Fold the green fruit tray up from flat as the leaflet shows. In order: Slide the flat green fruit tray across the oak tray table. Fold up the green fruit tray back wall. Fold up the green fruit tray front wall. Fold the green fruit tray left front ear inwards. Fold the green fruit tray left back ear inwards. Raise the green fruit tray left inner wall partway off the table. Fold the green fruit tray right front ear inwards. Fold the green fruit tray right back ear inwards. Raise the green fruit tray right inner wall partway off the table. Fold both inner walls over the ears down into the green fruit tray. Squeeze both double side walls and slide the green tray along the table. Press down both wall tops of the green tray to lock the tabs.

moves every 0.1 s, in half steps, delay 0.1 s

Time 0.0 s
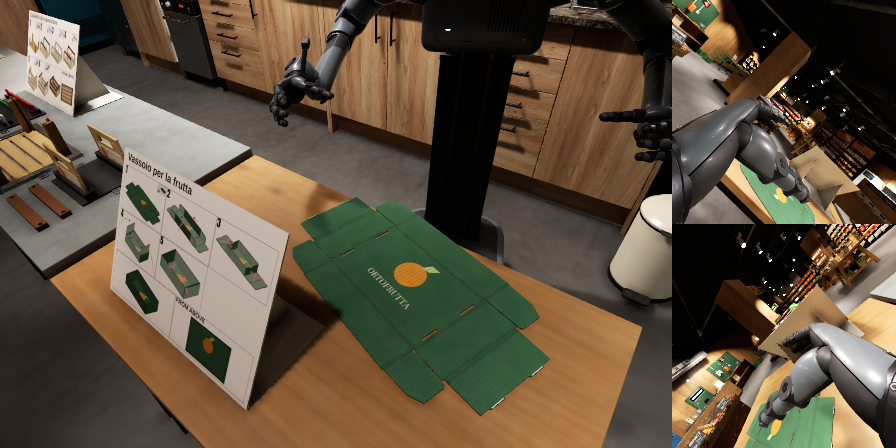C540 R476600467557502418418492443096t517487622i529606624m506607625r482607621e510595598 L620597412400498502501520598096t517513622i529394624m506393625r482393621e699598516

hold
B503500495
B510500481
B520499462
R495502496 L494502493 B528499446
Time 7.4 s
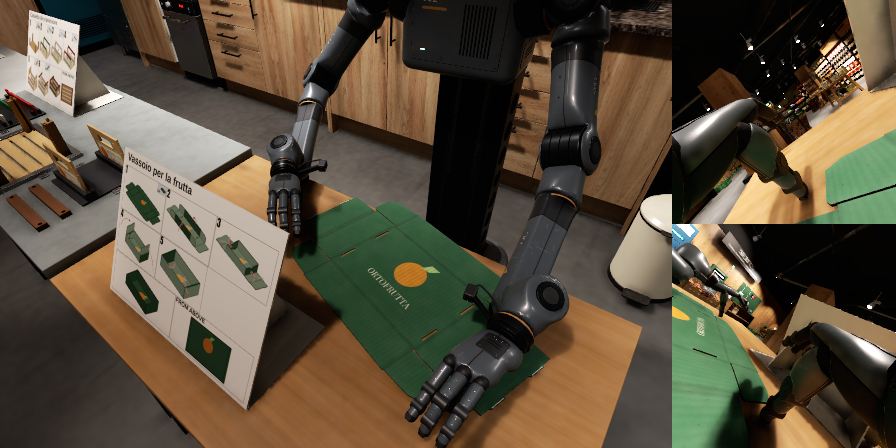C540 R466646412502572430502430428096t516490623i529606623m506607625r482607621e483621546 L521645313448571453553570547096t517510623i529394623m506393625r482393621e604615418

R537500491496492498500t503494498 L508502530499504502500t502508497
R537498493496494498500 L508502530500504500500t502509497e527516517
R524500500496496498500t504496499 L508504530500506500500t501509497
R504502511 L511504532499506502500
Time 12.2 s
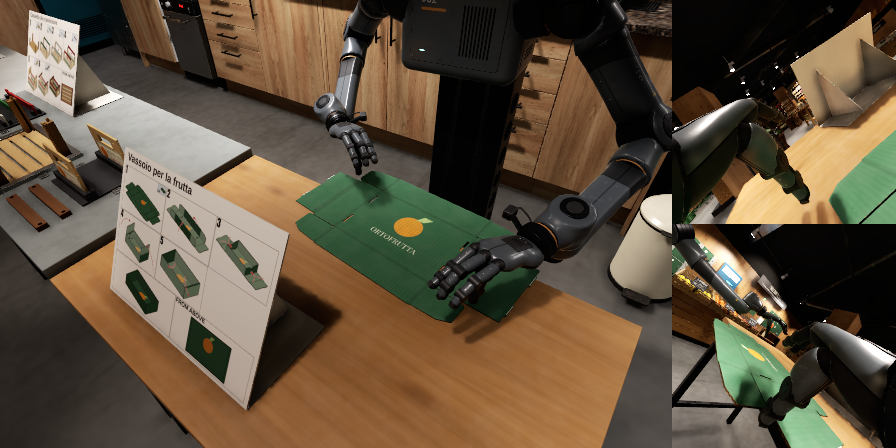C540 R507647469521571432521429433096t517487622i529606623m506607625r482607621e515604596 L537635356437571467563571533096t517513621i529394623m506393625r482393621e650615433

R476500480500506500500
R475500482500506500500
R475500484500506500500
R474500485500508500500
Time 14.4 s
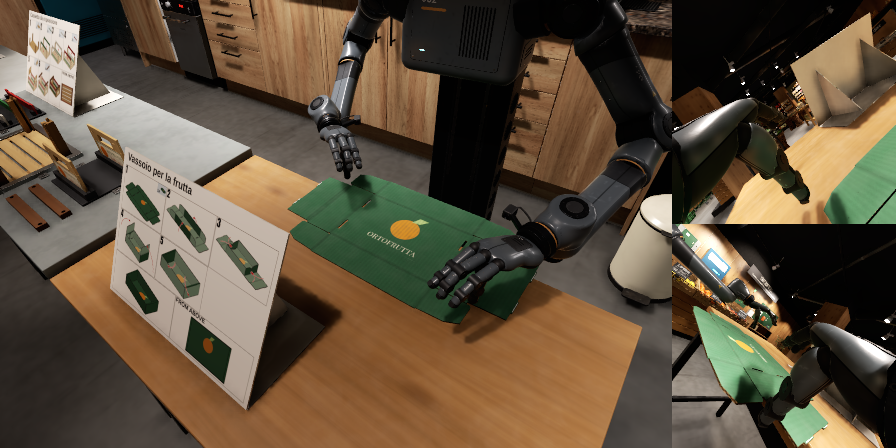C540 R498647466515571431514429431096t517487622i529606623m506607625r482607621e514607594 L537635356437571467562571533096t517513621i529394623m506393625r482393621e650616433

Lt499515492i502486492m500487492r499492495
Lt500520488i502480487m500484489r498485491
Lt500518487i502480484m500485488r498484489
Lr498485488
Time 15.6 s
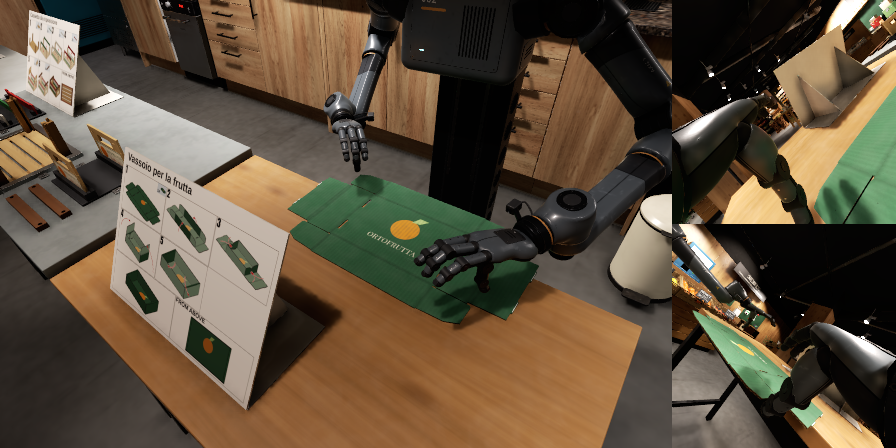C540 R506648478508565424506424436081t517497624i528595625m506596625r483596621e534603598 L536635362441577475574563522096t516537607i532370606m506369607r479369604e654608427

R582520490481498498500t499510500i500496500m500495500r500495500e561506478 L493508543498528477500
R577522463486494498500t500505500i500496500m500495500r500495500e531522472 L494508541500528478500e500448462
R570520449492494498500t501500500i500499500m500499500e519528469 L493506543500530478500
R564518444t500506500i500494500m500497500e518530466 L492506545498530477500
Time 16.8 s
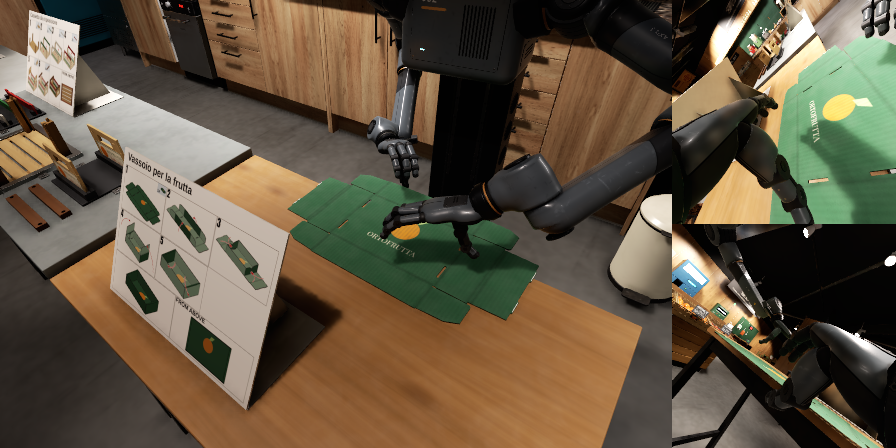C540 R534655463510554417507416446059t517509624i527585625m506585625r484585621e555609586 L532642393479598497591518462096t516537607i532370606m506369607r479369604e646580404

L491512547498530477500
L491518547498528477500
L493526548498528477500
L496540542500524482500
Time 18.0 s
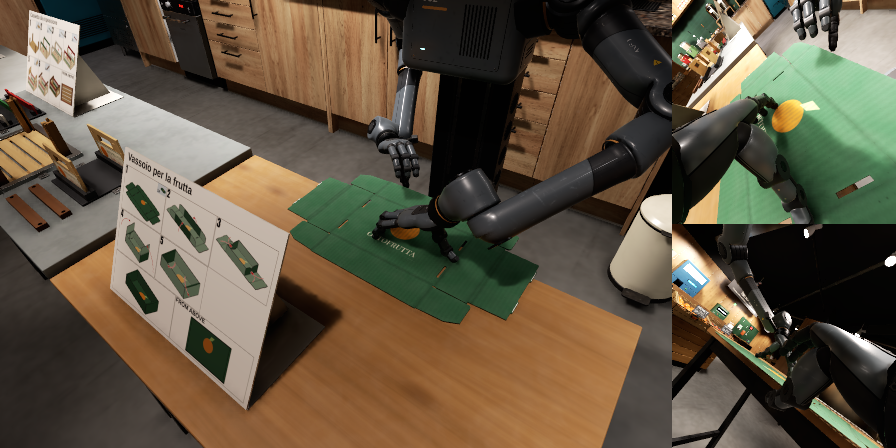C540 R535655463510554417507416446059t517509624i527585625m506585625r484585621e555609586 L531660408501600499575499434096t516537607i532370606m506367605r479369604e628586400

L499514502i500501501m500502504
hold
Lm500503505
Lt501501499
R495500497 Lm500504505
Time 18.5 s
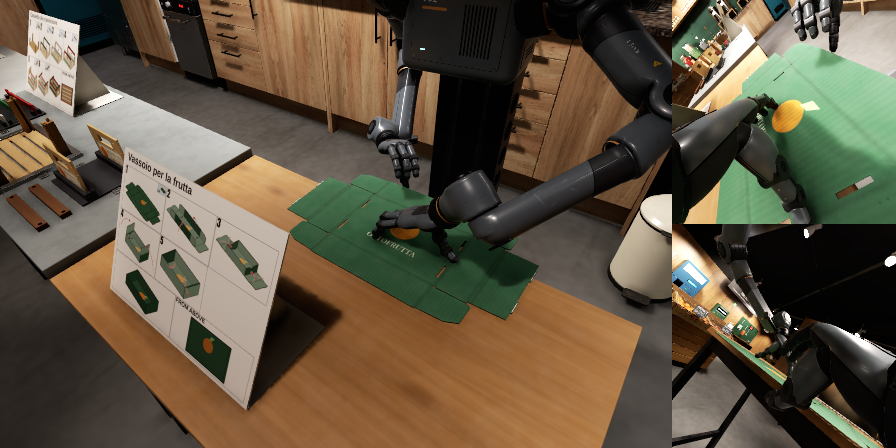C540 R535655463510554417507416446059t517509624i527585625m506585625r484585621e555609586 L531660409500600499575500434096t516537607i532370606m506367606r479369604e629586400

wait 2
Lm500504504
Lm500504504
R495500496
R480498477503500499500
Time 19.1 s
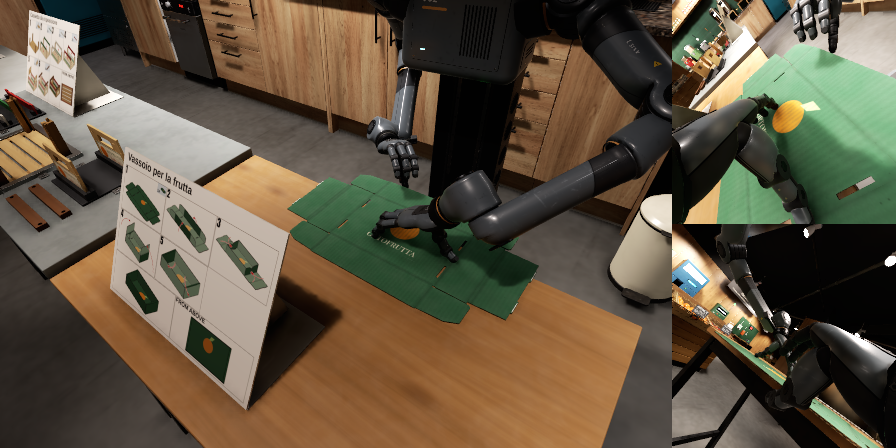C540 R534655463510554417507416446059t517509624i527585625m506585625r484585621e555610586 L531660409499600499575500434096t517537606i532371606m506368607r479369604e629586400

R464492459506500501500 Lm500505505
R466474460506500501500
R475454473
R482440478
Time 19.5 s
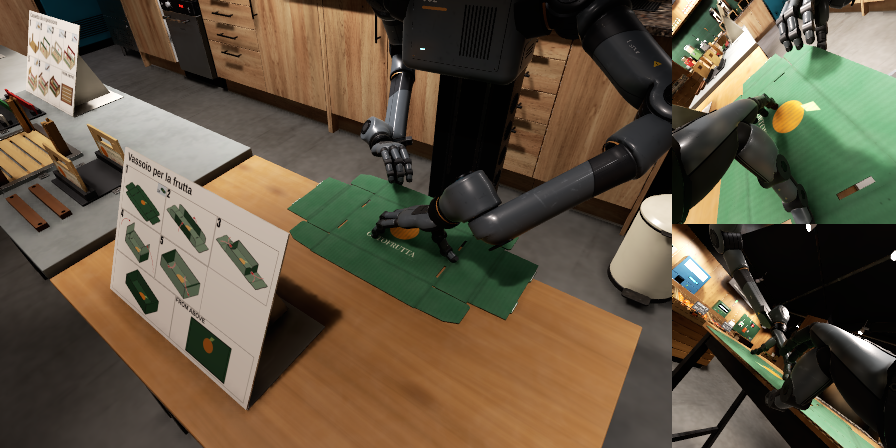C540 R529652457510557419507418443061t517507624i527585625m506585625r484585621e548614584 L531660409499600500575500434096t517537606i532371606m506367607r479369604e629586400

R481438475500500500500t499505500 Lm500507505
R474444466t498509500 L508516502m500508505
R466456455502500501500t498510500
R460474448508504502500t497512500 Lm500509505
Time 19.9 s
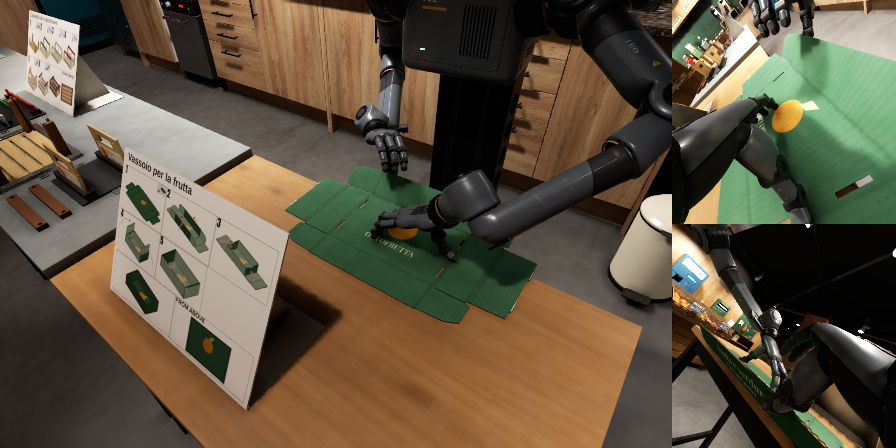C540 R525641452510558419507419442066t519501623i527585625m506585625r484585621e540616585 L530660408499600499576500435096t517537606i532371606m506366607r479369604e629586400

R458490445516506503500t497512500 Lm500510505
R460508444519508502500t497512500
R462520449516508503500t497512500 Lm500510505
R474528466510504502500m500501500 Lm500510506
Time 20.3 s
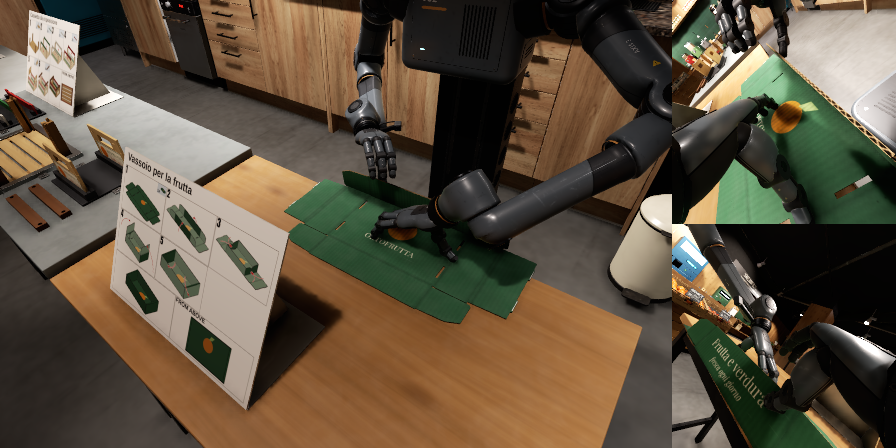C540 R517638442506566426505425434062t518506623i527585625m506585625r484585621e518621580 L530660409500600499576500435096t517537606i532371606m506367606r479369604e629586400

R489528486t496510500 Lm500510506
R497522496 Lm500511506
Rt498503500
Rt498499500
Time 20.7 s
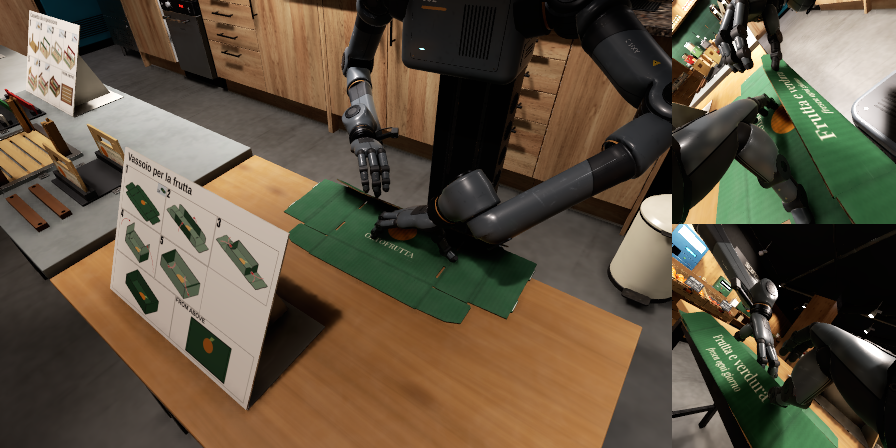C540 R514642438504570429504429430053t516516623i527585625m506585625r484585621e512622576 L531660409500600499576500435096t517537606i532371606m506367606r479369604e629586400

R497508492500500500500t498497500 Lm500511506
Rt499496500 L505516498
Rt499495501 Lm500511507
Rt499493501
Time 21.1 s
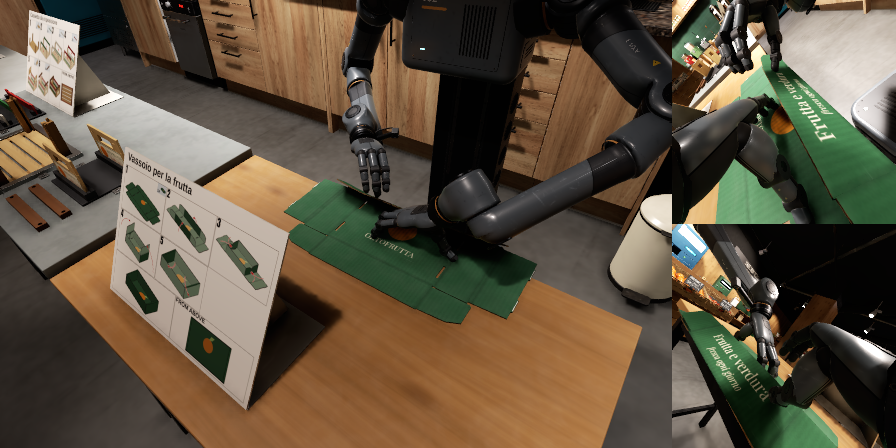C540 R514642438504570429504429430053t516516623i527585625m506585625r484585621e511622576 L531660409500600499576500435096t517537606i532371606m506368606r479369604e629586400

Rt499492501 Lm500511507
Rt499491500 Lm500512507
Rt499490500
Rt500489500
R497512496t500488500 L505516498
Rt500487499
Rt499487499
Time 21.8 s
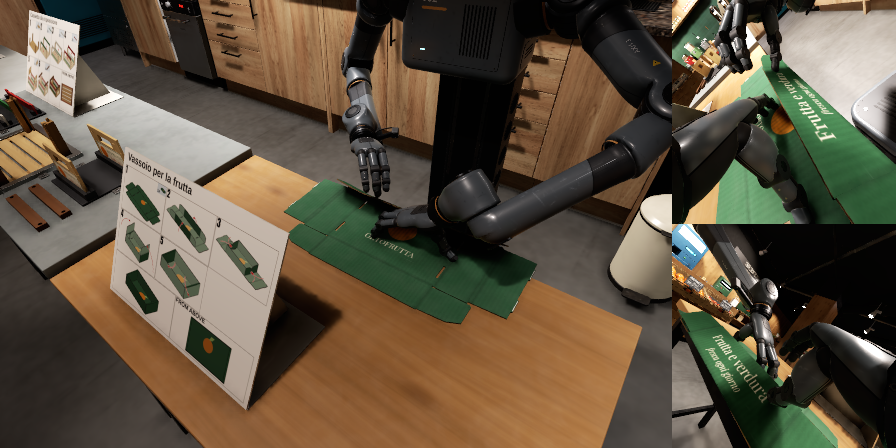C540 R514642438504570429504429430055t517513624i527585625m506585625r484585621e511622576 L530660409500600499576500435096t517537606i532371606m506368607r479369604e628586400

Lm500512507
Rt498488499
Rt497489499
Rt497489499
R495506497502502501500 Lm500513507
R492472498504512502500t496490499
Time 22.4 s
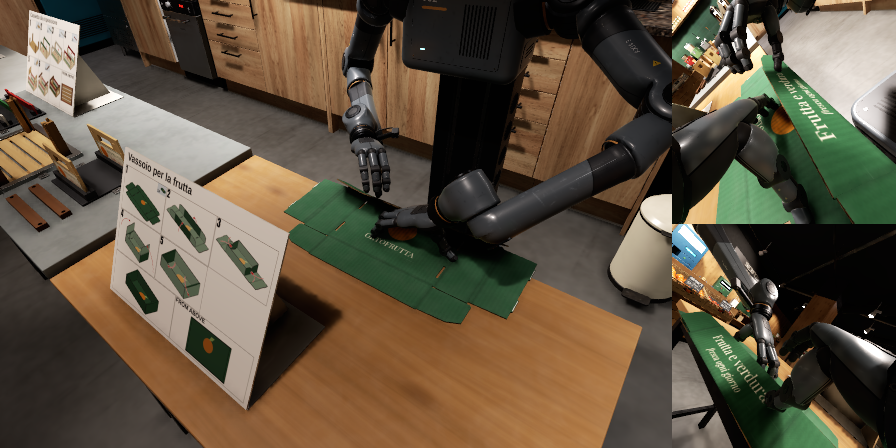C540 R514642438504570429504428430060t518508623i527585625m506585625r484585621e511622576 L530660409499600499576500435096t517537606i532371606m506368607r479369604e628586400

R488436497504520500500e432478499
R479428488510526498500t496498500e397472475
R468446478517528497500t498503500e399480452
R457472469523524498500t499506501
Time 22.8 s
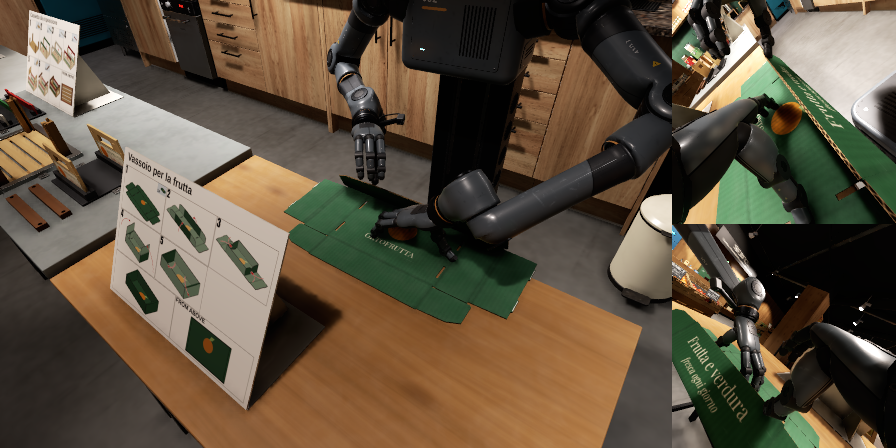C540 R511631437495573432494432427070t515498623i527585625m506585625r484585621e497618574 L530660409499600499576500435096t517537606i532371606m506369607r479369604e628587400

R454496463526522497500t502508501 L508516497
R449510458528522493500t502507501 L508506497
R449518458528520493500t502505500 L507496499
R452518457530516492500 L505486498
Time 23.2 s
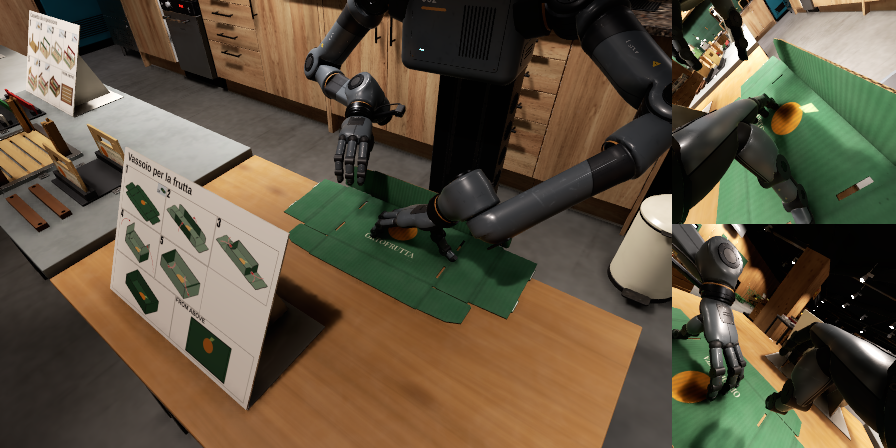C540 R501629430488585448477447418063t516506624i527585625m506585625r484585621e483617559 L531659409500600499576500435096t517537606i532371606m506370608r479369604e629586400

R458516458531516490500 L505480498m500507504
R464512459529514490500e472490418 L507470508498494499500m500502501
R468512460529512490500 L513462519501486503500m500492496
R471510464530510488500 L519470529504478506500m500490494
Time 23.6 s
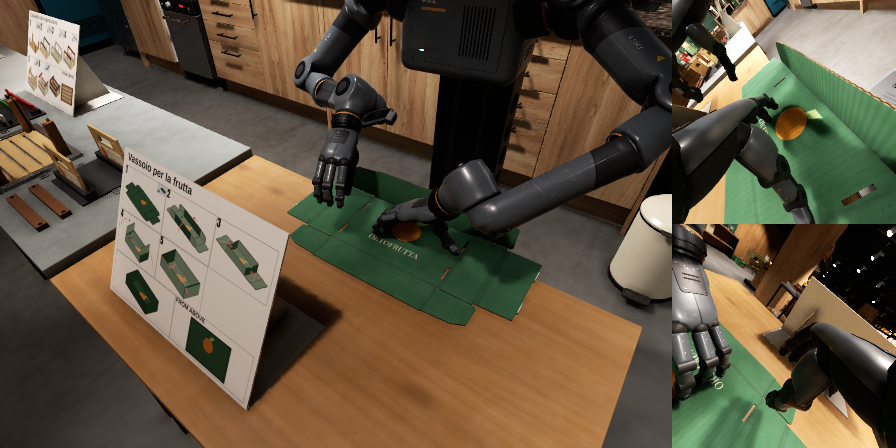C540 R491633422490595470465468412060t516508623i527585625m506585625r484585621e477617542 L532655409502600498576497436096t517537606i532371606m506380614r479369604e630583399

R474508466531510486500 L525486536506474510500m500491495
R476506467531508486500 L523494540507472512500
R479508466530508488500 L520494536508474511500
R480508466531508486500 L514496522506484507500
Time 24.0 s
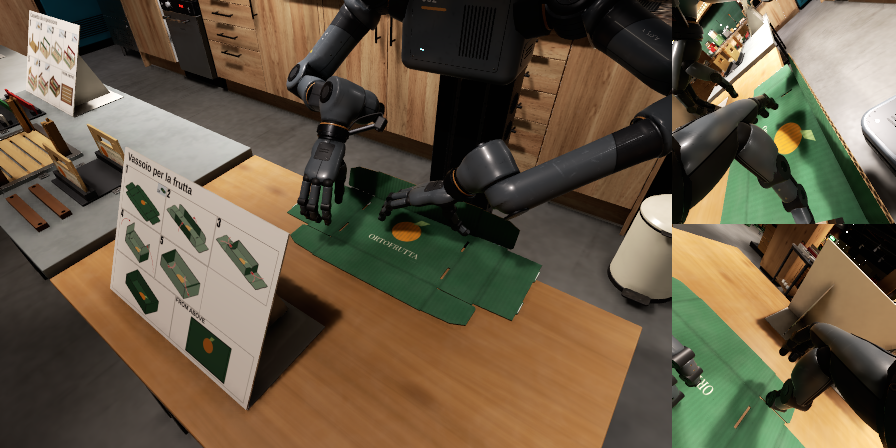C540 R486635415498600493456493410060t516508623i527585625m506585625r484585621e474614525 L536650417495600502587505451096t517537606i532371606m506370608r479369604e641579402

R484510468529506485500
R485512471529506485500 L499500502t499500500
R487514472529506485500
R491516476529504485500
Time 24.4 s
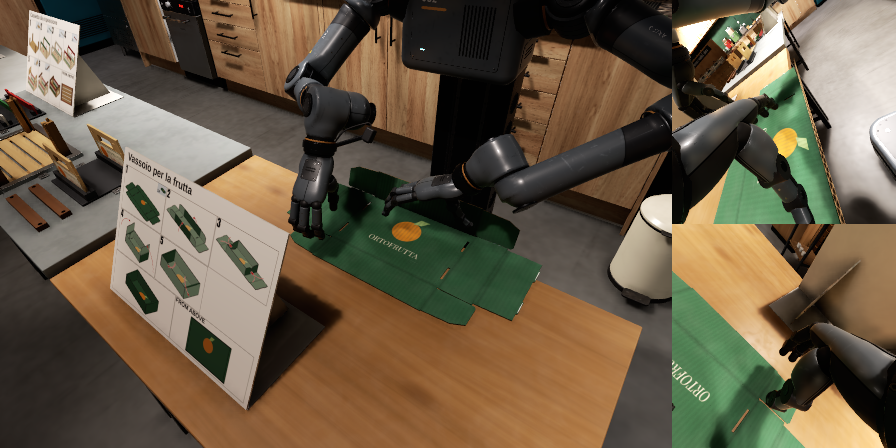C540 R483638409510598517452519414060t516508623i527585625m506585625r484585621e474609509 L538650420492600504590509458096t517537606i532371606m506369608r479369604e645578403

R498520481529504485500
R502526486530504483500 L502500501
R505526489527502484500
R503516493516500490500
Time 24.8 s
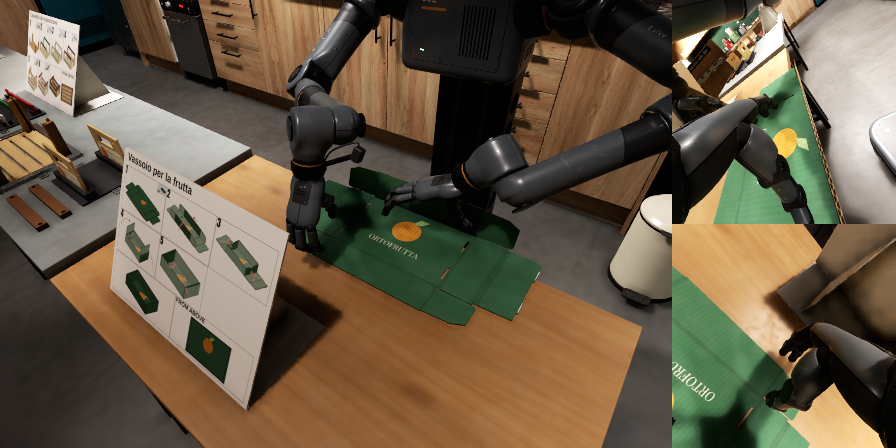C540 R482642405522590538454544423060t516508623i527585625m506585625r484585621e478604495 L538650420492600504590509457096t517537606i532371606m506369608r479369604e645578403

hold
R499500502 L500500500
hold
hold
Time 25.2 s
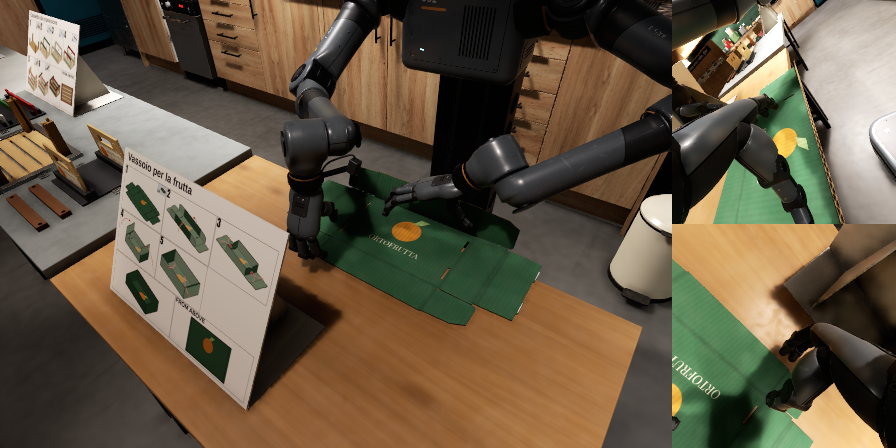C540 R483644405527586544456552427060t516508623i527585625m506585625r484585621e479602491 L538650420492600504590509457096t517537606i532371606m506369608r479369604e645578403

hold
hold
R502498501
hold
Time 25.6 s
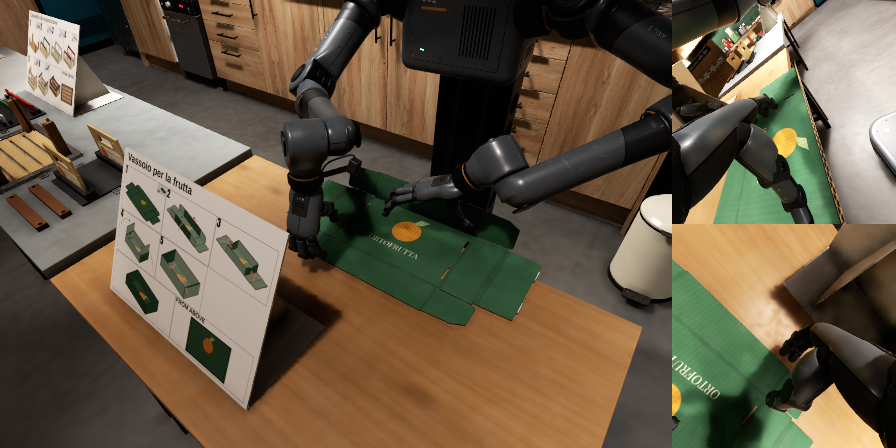C540 R483644405526586544456551426060t516508623i527585625m506585625r484585621e479602492 L538650420492600504590509457096t517537606i532371606m506369608r479369604e645578403

hold
hold
L500516500499496502500
R500502500 L503530499501494503500
R504512500 L503532499
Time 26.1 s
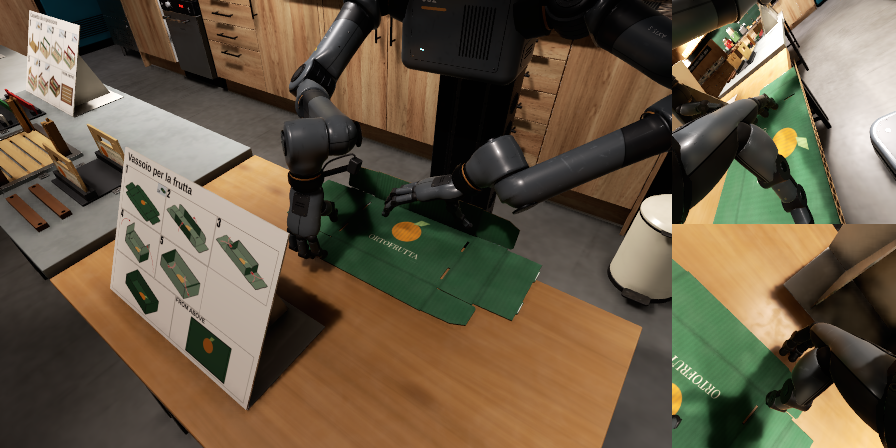C540 R483644405526586544456551426060t516508623i527585625m506585625r484585621e479602492 L538651420491600504590509458096t517537606i532371606m506369608r479369604e645578404

R510522498503498499500 L501526498501498503500
R514522504 L500524500
R517516510503498499500 L500522500
R518510517 L500514500
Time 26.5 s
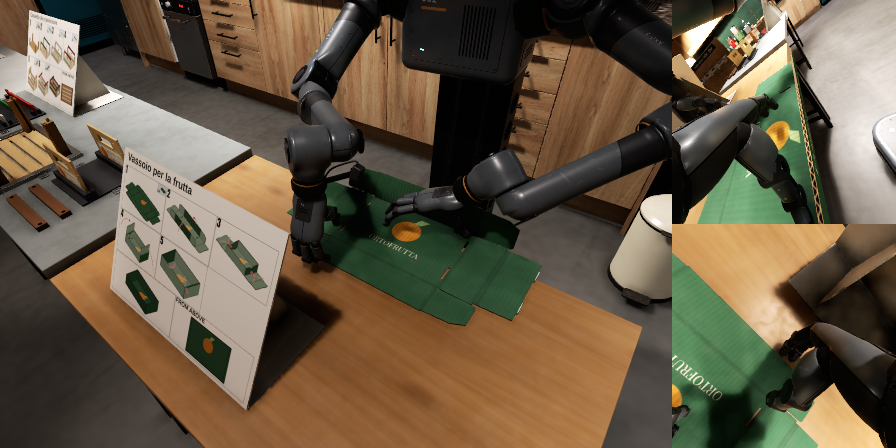C540 R485647405526585545457553427060t516508623i527585625m506585625r484585621e481603491 L538657420490599505591511460096t517537606i532371606m506369608r479369604e645582405

R519506520
R518504522500502500500
R517502521 Lt501500500
R510500511
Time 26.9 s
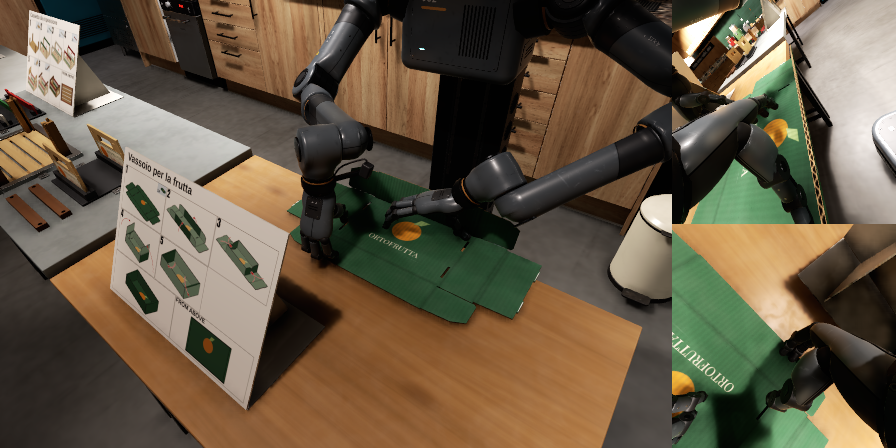C540 R489649409526585546457553427060t516508623i527585625m506585625r484585621e481606495 L538658419491599504591510460096t517537606i532371606m506369608r479369604e644582405

L502506501
L502510501498500495500
R500500500497500501500 L500514500493500486500
R502494501488502506500e489504519 L500516500493500481500
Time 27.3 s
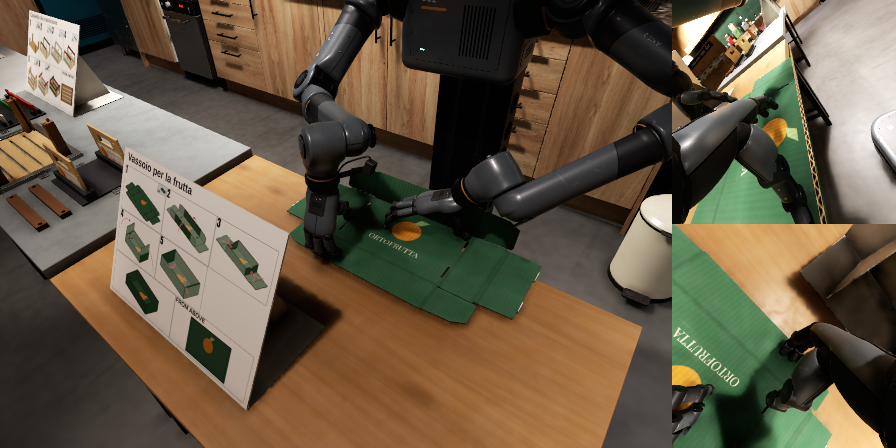C540 R490649411527585546457553427060t516508623i527585625m506585625r484585621e481607496 L538659419493600503592507460096t517537606i532371606m506369608r479369604e643582404

R504486506479504512500 L500514500492500483500
R514474518474502517500 L502514501496500489500
R523470531472500518500 L502516501498500490500
R530474540473500516500 Lm500503503
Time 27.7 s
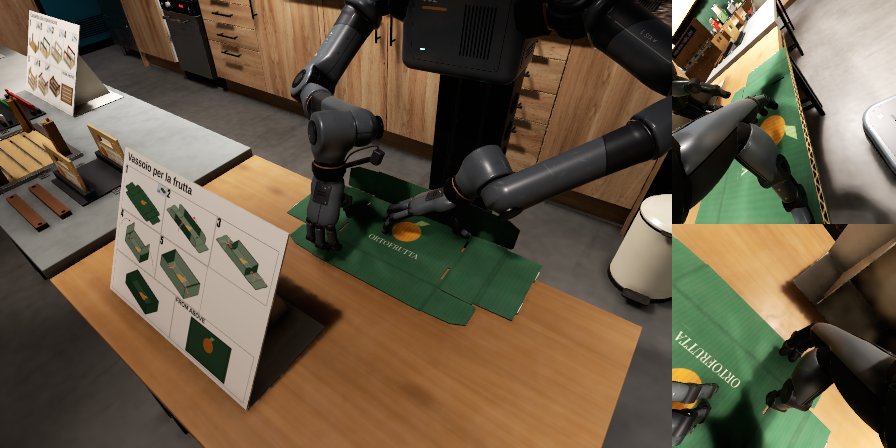C540 R492646412520592533452539421060t516508623i527585625m506585625r484585621e478610503 L538660419501600498592498460096t517537606i532370606m506367605r479369604e639580401

R533484547474500517500 Lm500503504
R537498548474500517500 Lm500504505
R540512550473500516500
R539526549473500516500 Lm500504505
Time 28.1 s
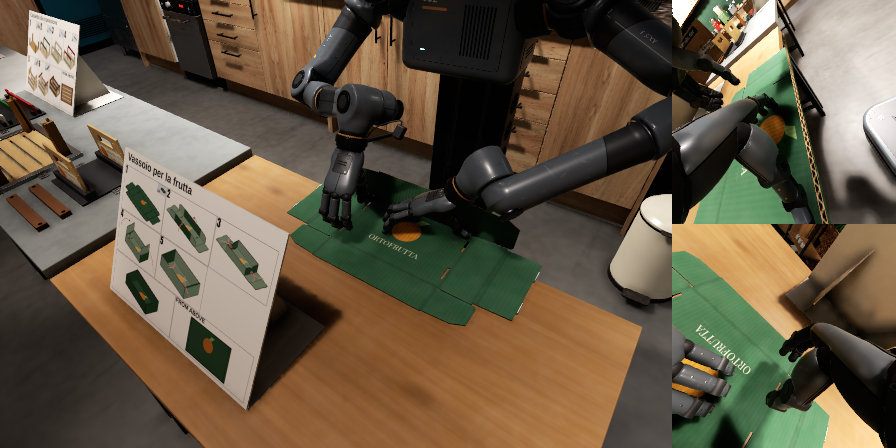C540 R499642421507599513448515416060t516508623i527585625m506585625r484585621e477615518 L538660419501600499592499460096t517537606i532370606m506367605r479369604e639580402

R532536544476500513500 Lm500505505
R519538525487500509500
R506532507496500503500 L502516501m500505506
R498520499
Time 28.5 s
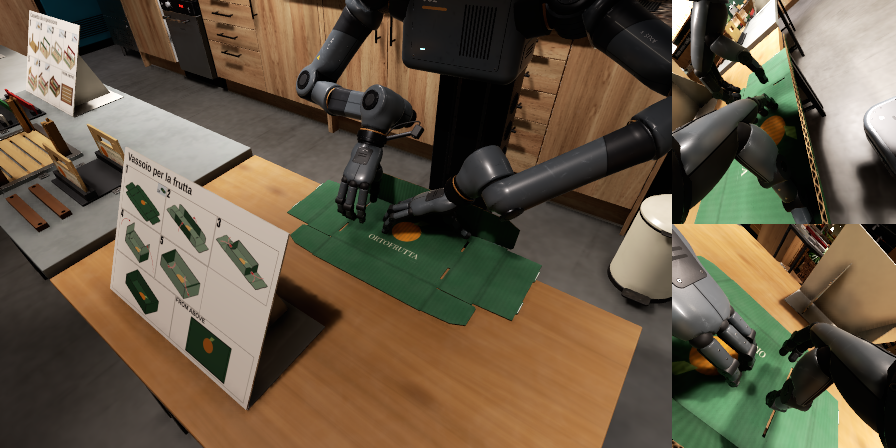C540 R505648430497600496447495415060t516508623i527585625m506585625r484585621e479619532 L538660419500600499592499460096t517537606i532370606m506368606r479369604e639580401

R496508498 Lm500505506
Lm500506505
Lm500506505
hold
R499500497 Lm500506505
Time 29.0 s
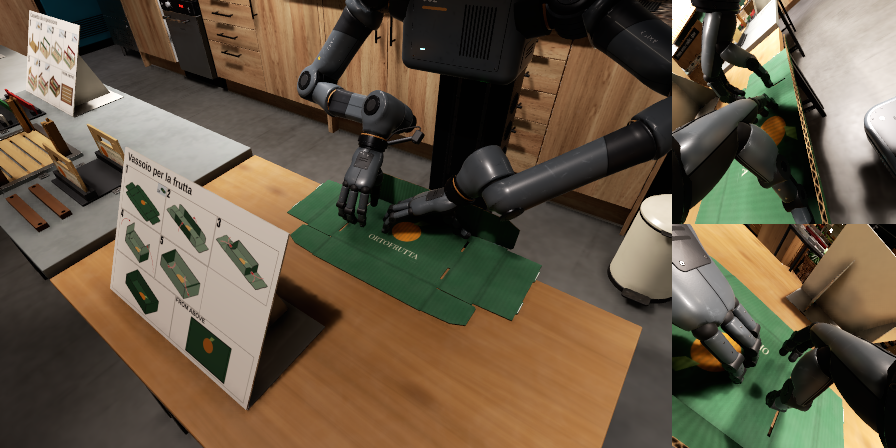C540 R506650430497600496447495415060t516508623i527585625m506585625r484585621e480620533 L538659419500600499592500460096t517537606i532371606m506368607r479369604e639580402

hold
hold
hold
hold
Lm500507505
hold
hold
hold
L504518500
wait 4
R496502498e492496498 Lm500507505
hold
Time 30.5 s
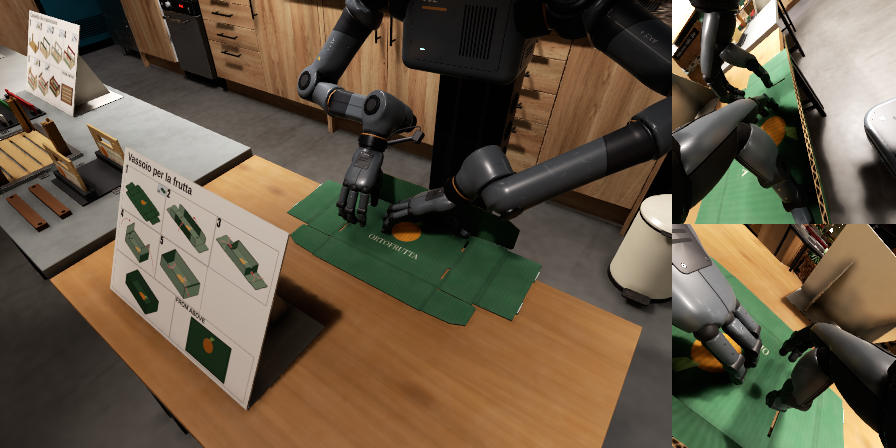C540 R506650429497600496447495415060t516508623i527585625m506585625r484585621e480620532 L538659419500600499592500460096t517537606i532371606m506369607r479369604e639580402

R497502496
hold
hold
R475490473512500493500
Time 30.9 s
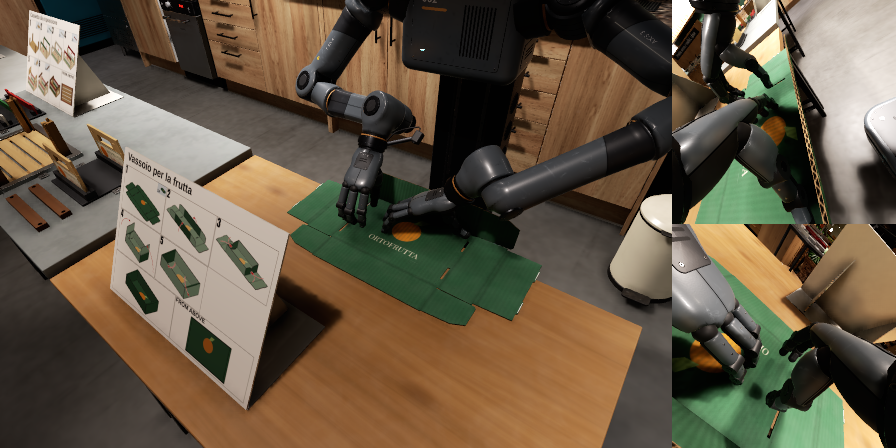C540 R506650429497600496447495415060t516508623i527585625m506585625r484585621e479619532 L538659419500600499592500460096t517537606i532371606m506369607r479369604e639580402

R455478446525500485500
R449474434531498481500
R449478434531498481500
R448482436529498481500
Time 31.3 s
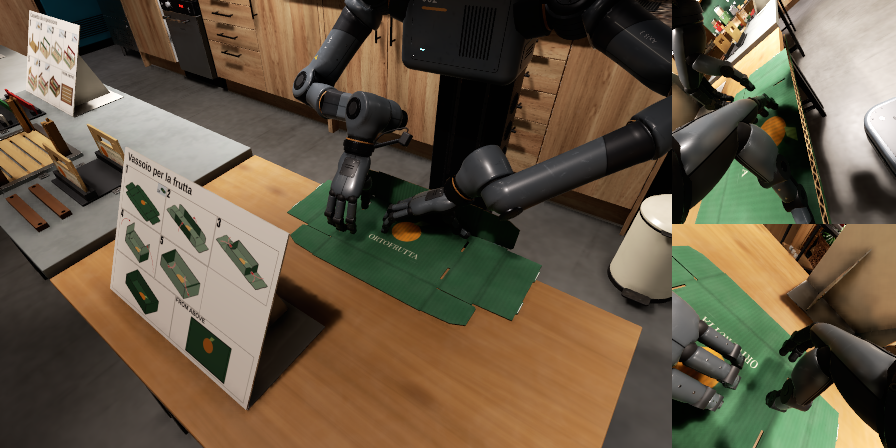C540 R499647421506599511448512415060t516508623i527585625m506585625r484585621e477616520 L538659419500600499592500460096t517537606i532371606m506369607r479369604e639580401

R448490436529498481500 Lm500508506
R450498441528498482500
R456506448525498485500 L504518500498502490500
R467518462522498486500 L504514500503502499500
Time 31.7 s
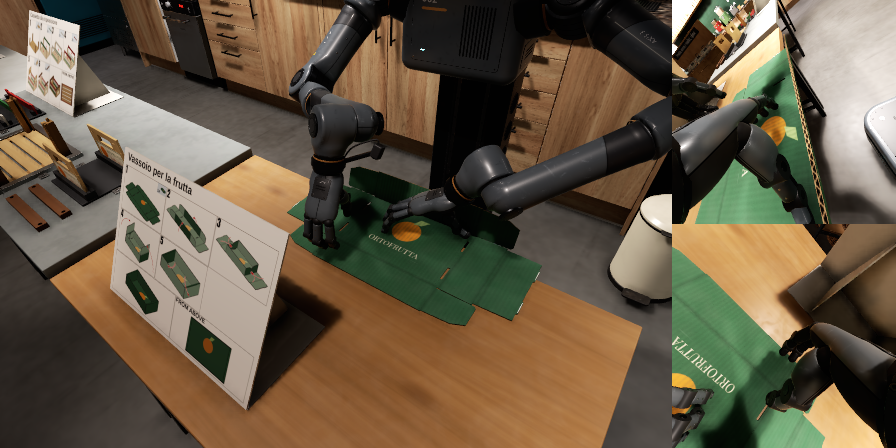C540 R489644408519592533453538420060t516508623i527585625m506585625r484585621e478608500 L538659419500600499592500460096t517537606i532371606m506369607r479369604e639580402

R478530476520498490500 L506510501506500505500
R491522487512498494500 L506504501508500511500
L507502499508500515500
L507504499504500511500m500503501
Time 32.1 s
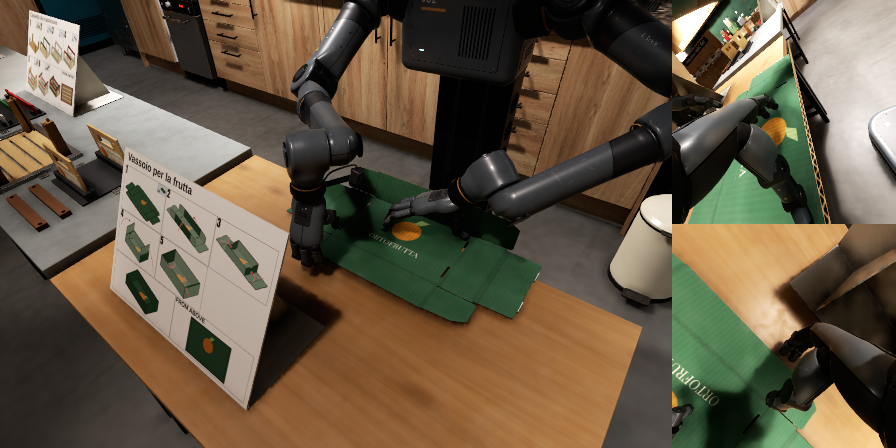C540 R484648403526585546459553426060t516508623i527585625m506585625r484585621e481601489 L538659420493600503591508460096t517537606i532371606m506372611r479369604e643582404

Lm500502500
L501506498502500501500m500500499
L501506498m500499499
Lm500498499
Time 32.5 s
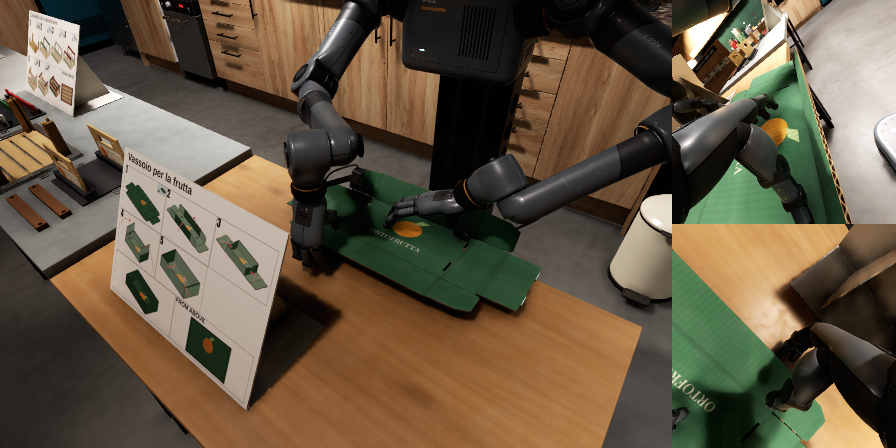C540 R484648403526585546458553426060t516508623i527585625m506585625r484585621e481601489 L538659420489599505591512460096t517537606i532371606m506374611r479369604e645583405

Lt499500500m500498498
Lm500498498
Lm500498498
R500500500 Lm500498499
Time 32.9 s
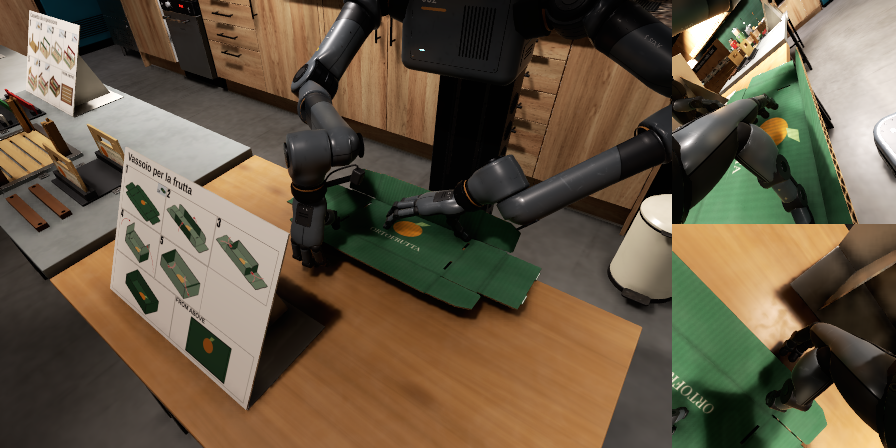C540 R484648403526585546458553426060t516508623i527585625m506585625r484585621e481601489 L538659419489599505591512460096t517537606i532371606m506371608r479369604e645583405

Lm500498499
Lm500499500
R499502502 L498504499r500501500
hold
R504504506 L500504500
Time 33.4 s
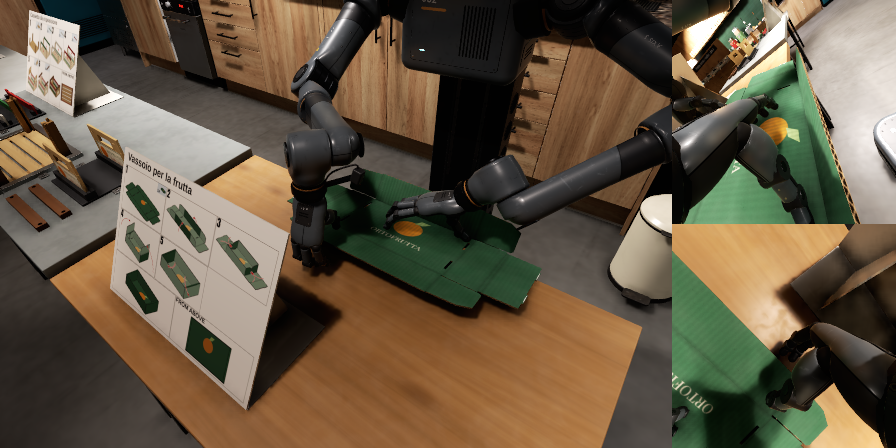C540 R484648403526585546458553426060t516508623i527585625m506585625r484585621e481602490 L538659419489599505591512461096t517537606i532371606m506369607r479369604e645583405

R512508512
R517510519500502500500e493510519
R520508523 Lr500501501
R518504522501502498500
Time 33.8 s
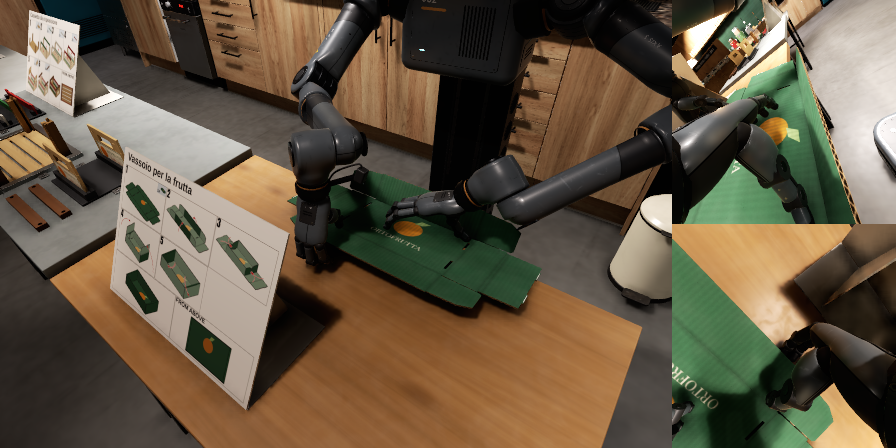C540 R486649406526585546458552426060t516508623i527585625m506585625r484585621e480603492 L538659419489599505591512461096t517537606i532371606m506369607r479369603e645583405

R518502522503502499500
R515500516 L500506500499500497500
R507502508 L497512501494500488500
L497518501492500481500t499499500r500501501
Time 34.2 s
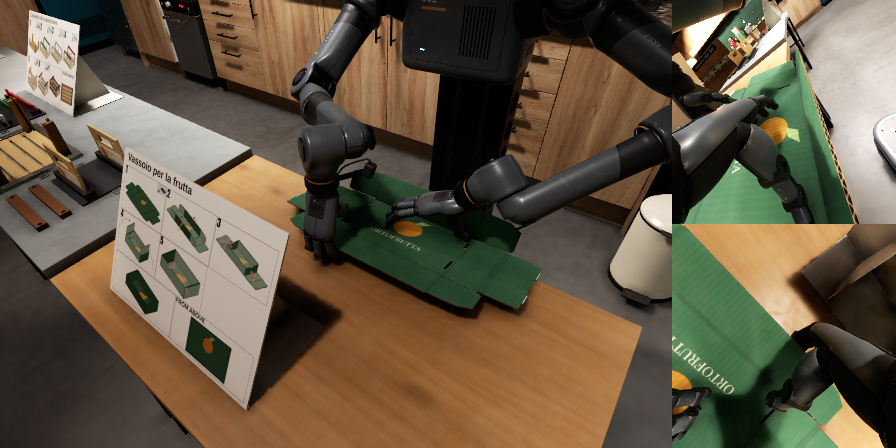C540 R490650410527585546457553427060t516508623i527585625m506585625r484585621e479606496 L538659419490599504591511461096t517537606i532371606m506369607r479369604e645583405

L498520499491500476500
R500496500492500503500 L501522498493500477500
R502486501480502510500i500497500 Lm500503505
R507476508473502516500i500496500 L503522499t500502499m500504506
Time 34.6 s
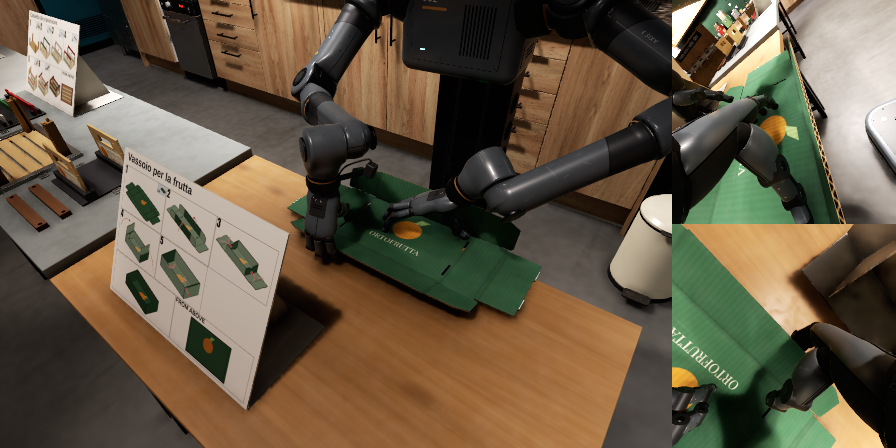C540 R491650411526586545456552427062t516508623i527587625m506585625r484585621e479607497 L538660419499600499592501460096t516535607i532370606m506366603r479369604e640580402

R518466522472500518500 Lm500505507
R528466535472500518500i500496500 Lm500506507
R535474543470500517500i500495500 Lm500507507r500501502
R538488547471500515500 Lt501500499m500508507
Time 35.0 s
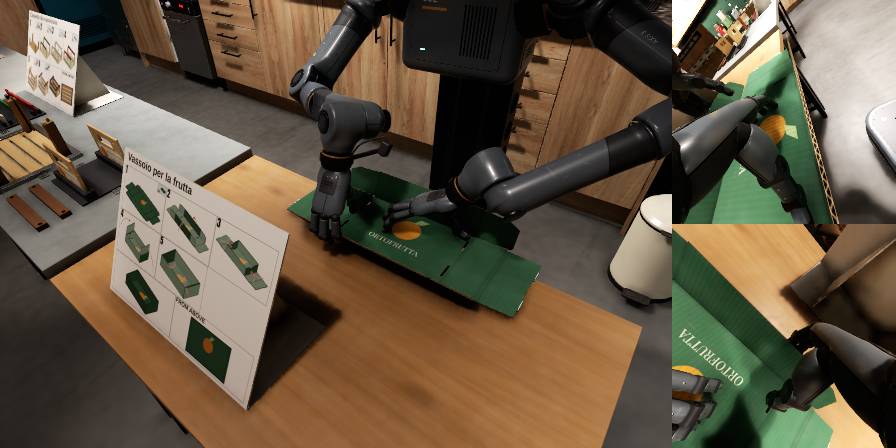C540 R494644415515595527450530419061t516508623i527587624m506585625r484585621e477611508 L538660419498600499592501460096t516537607i532370606m506365604r479369604e640580402

R542502551473498516500i499493500 Lm500508508r500501501
R542516551473498516500i499491500m500497499 Lt501501499m500509508
R540530550473498516500i499490500m500496499 Lm500509508
R533536538479498512500i499489500 Lm500510508r500499499
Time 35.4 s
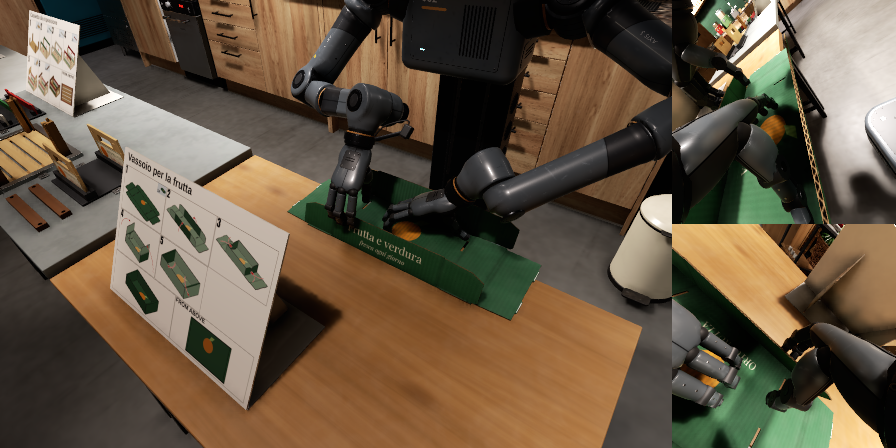C540 R501644424503600505447506415063t516508623i527589624m506588625r484585621e477617524 L538660419499600499592501460096t517537606i532370606m506366606r480370605e640580402

R517536519i499489500m500496500e503506530 L505520498
R506530505 Lm500511508
R505526503i499489500 Lm500511507
Ri499489501m500495501 Lm500512507
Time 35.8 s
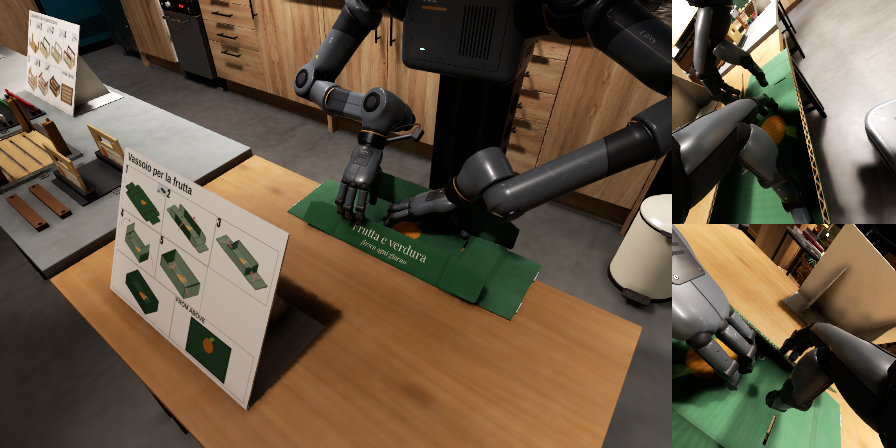C540 R505648429496600493447492415062t516508623i527587624m506587624r484585621e478618532 L538660420499600499592501460096t517537606i532370606m506366607r480369604e640580402

R505524504i499488500
Ri499488500m500494501 Lm500513507
hold
Ri499488500
